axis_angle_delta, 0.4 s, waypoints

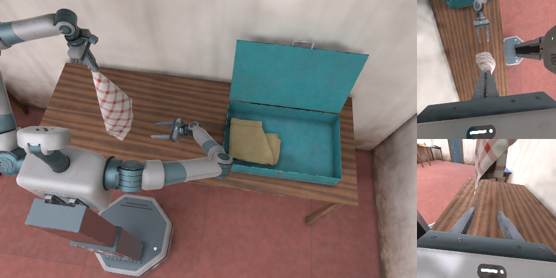R 499 -179 956, 3 93 -38, 100 -3 0, 70. L 497 4 1502, 0 -8 -100, -100 3 0, 4. Base. Camera -274 -590 2601, 42 5 -91, 14 -99 1

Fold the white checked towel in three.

right position: -2.2 1.7 -0.1; rotation: -0.92 -0.04 -0.39 1.4; gripper: 6.8
left position: 0.0 0.0 0.0; gripper: 0.6
base: 0.0 0.0 0.0
